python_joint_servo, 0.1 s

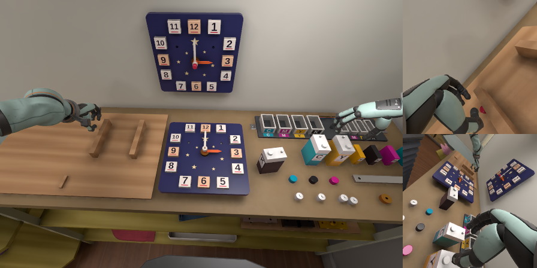R joints 38 86 -28 96 139 -78 -31, 470 -366 153, 0 0 -100, 40 92 0, 50, tips 12 8 104, 18 71 105, 3 71 105. L joints 58 80 -68 95 70 -44 57, 561 388 43, 0 0 -100, -100 1 0, 11, tips 15 -23 90, 14 -57 92, 5 -37 62. Torso joints 226. Base. Head 3 44. Camera 150 4 542, 61 4 -79, 5 -100 -1
right.servo_j([0.658, 1.496, -0.480, 1.682, 2.426, -1.364, -0.543])
right.gripper.move(0.050)
right.move_thumb(0.012, 0.008, 0.104)
right.move_index(0.018, 0.071, 0.105)
right.move_middle(0.003, 0.071, 0.105)
left.servo_j([1.013, 1.390, -1.187, 1.652, 1.225, -0.776, 1.000])
left.gripper.move(0.011)
left.move_thumb(0.015, -0.023, 0.090)
left.move_index(0.014, -0.057, 0.092)
left.move_middle(0.005, -0.037, 0.062)
torso.move(0.226)
base.move(0.000, 0.000, 0.000)
head.move(0.049, 0.766)

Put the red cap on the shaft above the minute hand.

right.servo_j([0.659, 1.495, -0.481, 1.681, 2.425, -1.365, -0.543])
right.move_index(0.018, 0.070, 0.105)
left.servo_j([0.987, 1.365, -1.188, 1.628, 1.186, -0.750, 1.004])
left.move_thumb(0.014, -0.023, 0.091)
head.move(0.050, 0.765)
